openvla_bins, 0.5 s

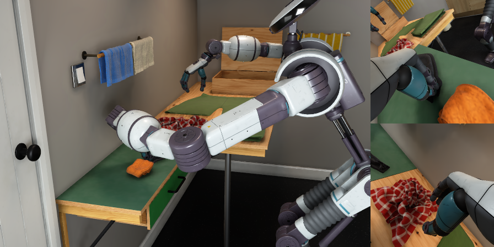R 51 -193 2247, 2 95 31, -99 7 -14, 60, tips 21 17 153, 30 98 154, 6 98 154. L -160 152 1775, 7 92 38, -65 32 -68, 0, tips 18 -50 153, 30 -56 153, 3 -65 154. Base. Camera 1491, -2 -95 -31

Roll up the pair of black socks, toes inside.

128 128 128 128 128 128 129 128 128 128 128 128 128 128 128 128 130 115 127 105 120 146 0 128 128 128 128 128 128 128 128 128 128 128 128
